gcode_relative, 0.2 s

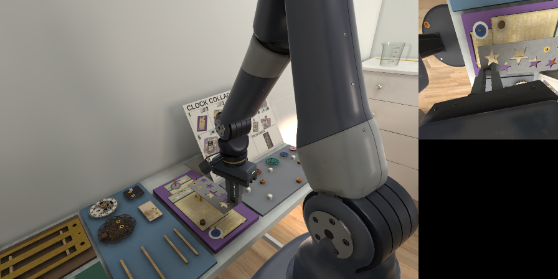R 358 -44 86, 0 0 -100, 98 19 0, 15. Base. Camera -15 310 537, 71 -54 -46, -63 -77 -7

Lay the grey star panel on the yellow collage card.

G91 G1 X0.6 Y-0.2 Z-0.9 A0.0 B0.0 C0.0 S0.5
